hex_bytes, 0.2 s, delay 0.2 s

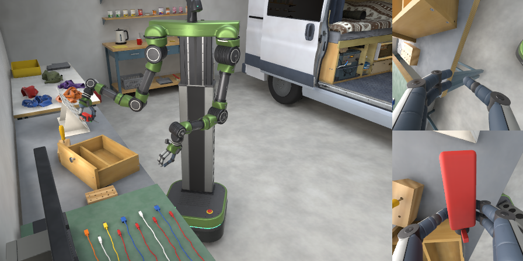R -762 862 2017, 3 100 -5, 68 2 73, 34, tips 0 -21 141, 12 30 148, -12 30 148. L -201 971 1581, -58 78 -23, 56 59 59, 20, tips 0 19 146, 12 -18 147, -12 -18 147. Base. Camera 1045, 0 43 90, 100 1 0

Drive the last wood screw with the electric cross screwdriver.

7FD802806800800800D908008008008008008008008008008068037F9800800800D7480080080080080080080080080093293A8B5
